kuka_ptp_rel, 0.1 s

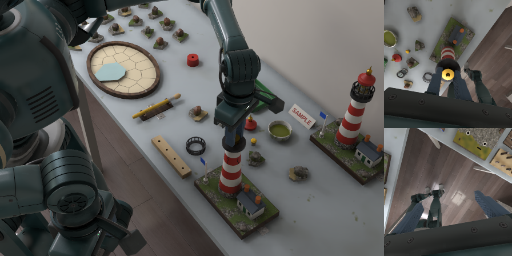R joints -7 123 19 118 -56 83 -146, 347 -333 1176, 0 0 -100, 0 -100 0, 110. L joints 95 30 -96 93 -86 86 41, 481 107 1029, 0 0 -100, -38 -93 0, 24. Torso joints 463. Base. Camera 583 -626 1850, -18 66 -73, 97 26 -1

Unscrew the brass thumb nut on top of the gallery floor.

L: PTP_REL {A1 0.02, A2 0.01, A3 -0.01, A4 -0.03, A5 0.09, A6 -0.03, A7 11.27}
L: GRIP(14.8)
